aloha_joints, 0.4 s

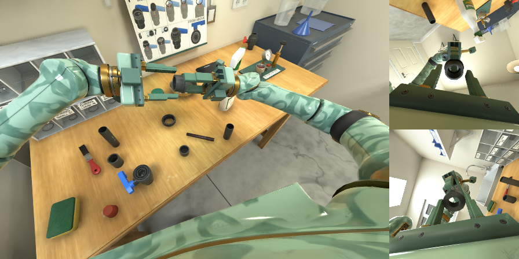R joints 48 52 -53 106 -25 54 -51, 442 -92 296, 1 97 25, 47 22 -86, 49. L joints 69 32 -62 108 120 -47 117, 443 -59 304, -1 -97 -25, 77 -17 62, 56. Torso joints 355. Base. Head -17 54. Camera 130 -22 532, 56 -17 -81, -30 -96 0
[1.207, 0.564, -1.076, 1.889, 2.101, -0.814, 2.037, 0.51, 0.835, 0.902, -0.920, 1.841, -0.442, 0.950, -0.890, 0.45, 0.355, 0.000, 0.000, 0.000, -0.301, 0.949]

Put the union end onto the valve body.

[1.206, 0.556, -1.081, 1.887, 2.091, -0.808, 2.040, 0.35, 0.833, 0.901, -0.920, 1.840, -0.443, 0.951, -0.891, 0.42, 0.356, 0.000, 0.000, 0.000, -0.300, 0.949]
